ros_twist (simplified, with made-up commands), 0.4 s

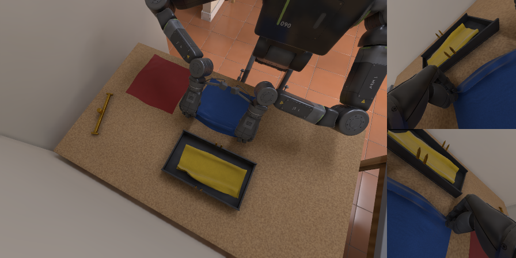R 424 -242 19, 0 0 -100, 100 -1 0, 0, tips 15 35 125, 21 48 125, 4 47 125, -13 47 122, -27 49 109. L 428 -26 19, 0 0 -100, -100 2 0, 0, tips 15 -31 124, 20 -44 124, 4 -45 124, -13 -47 122, -28 -49 110. Base. Camera 730 -65 759, -31 -19 -93, -45 89 -3

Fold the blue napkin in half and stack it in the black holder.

right_twist: {linear: {x: -0.005, y: 0.004, z: 0.151}, angular: {x: 0.00, y: 0.05, z: 0.09}}
right_gripper: {position: 0.000}
right_thumb: {thumb_x: 0.000, thumb_y: 0.000, thumb_z: 0.000}
right_index: {index_x: 0.000, index_y: 0.000, index_z: 0.000}
right_middle: {middle_x: 0.000, middle_y: 0.000, middle_z: 0.000}
right_ring: {ring_x: 0.000, ring_y: 0.000, ring_z: 0.000}
right_little: {little_x: 0.000, little_y: 0.000, little_z: 0.000}
left_twist: {linear: {x: -0.003, y: -0.004, z: 0.153}, angular: {x: 0.00, y: 0.04, z: -0.09}}
left_gripper: {position: 0.000}
left_thumb: {thumb_x: 0.000, thumb_y: 0.000, thumb_z: 0.000}
left_index: {index_x: 0.000, index_y: 0.000, index_z: 0.000}
left_middle: {middle_x: 0.000, middle_y: 0.000, middle_z: 0.000}
left_ring: {ring_x: 0.000, ring_y: 0.000, ring_z: 0.000}
left_little: {little_x: 0.000, little_y: 0.000, little_z: 0.000}
cmd_vel: {linear: {x: 0.000, y: 0.000}, angular: {z: 0.000}}
